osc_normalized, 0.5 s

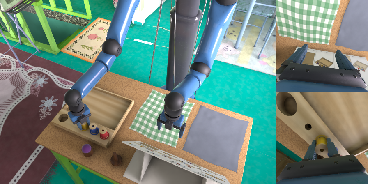R 658 -254 59, 0 -1 -100, -87 50 0, 34. L 540 167 117, 0 0 -100, 0 100 0, 94. Base. Camera 1080 304 1056, -56 -31 -77, -44 90 -4

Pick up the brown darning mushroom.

[0.000, 0.000, 0.000, 0.000, 0.000, 0.000, 0.01, 0.000, 0.000, 0.000, 0.000, 0.000, 0.000, -1.00, 0.000, 0.000, 0.000]
